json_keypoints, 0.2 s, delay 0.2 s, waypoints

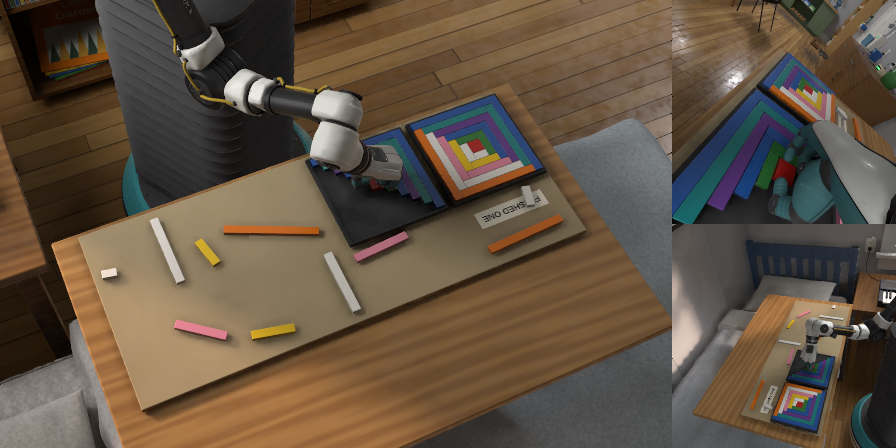R 526 -155 27, 0 0 -100, 54 84 0, 13, tips 17 27 107, 18 65 109, 6 45 63, -10 43 56, -22 42 51. Base. Camera 956 -1077 1563, -25 45 -86, 84 55 4
{"arm": {"points": [525.8, -155.1, 146.9, 516.8, -169.0, 26.9, 534.5, -141.6, 26.8], "thumb": [17.1, 27.4, 106.7], "index": [17.6, 65.1, 108.6], "middle": [6.1, 45.0, 63.0], "ring": [-10.3, 43.2, 55.6], "little": [-21.8, 41.5, 50.8]}, "base": [0.0, 0.0, 0.000]}

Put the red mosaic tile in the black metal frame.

{"arm": {"points": [525.3, -153.5, 146.5, 519.7, -162.0, 26.6, 530.6, -145.2, 26.5], "thumb": [17.1, 29.4, 105.7], "index": [17.6, 63.1, 107.6], "middle": [6.1, 44.3, 62.8], "ring": [-10.1, 42.6, 55.7], "little": [-21.4, 41.5, 50.7]}, "base": [-0.1, -0.3, -0.001]}
